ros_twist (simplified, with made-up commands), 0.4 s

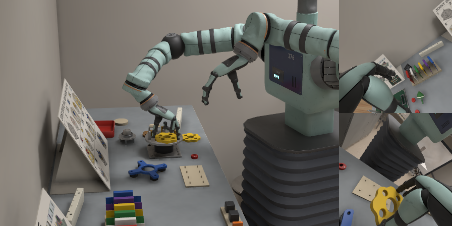R 431 -154 149, -1 1 -100, -83 56 1, 50, tips 13 -5 105, 12 79 106, 6 38 52. L 437 240 404, 0 0 -100, -100 0 0, 81, tips 13 10 103, 18 -89 104, 3 -90 105. Base. Camera 1094 1466 859, -36 -87 -34, -92 38 0

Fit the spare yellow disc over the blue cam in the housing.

right_twist: {linear: {x: 0.000, y: 0.000, z: 0.000}, angular: {x: 0.00, y: 0.00, z: 0.00}}
right_gripper: {position: 0.035}
right_thumb: {thumb_x: 0.000, thumb_y: 0.000, thumb_z: 0.000}
right_index: {index_x: 0.000, index_y: 0.000, index_z: 0.000}
right_middle: {middle_x: 0.000, middle_y: 0.000, middle_z: 0.000}
left_twist: {linear: {x: 0.000, y: 0.000, z: 0.000}, angular: {x: 0.00, y: 0.00, z: 0.00}}
left_gripper: {position: 0.081}
left_thumb: {thumb_x: 0.000, thumb_y: 0.000, thumb_z: 0.000}
left_index: {index_x: 0.000, index_y: 0.000, index_z: 0.000}
left_middle: {middle_x: 0.000, middle_y: 0.000, middle_z: 0.000}
cmd_vel: {linear: {x: 0.004, y: 0.042}, angular: {z: -0.487}}
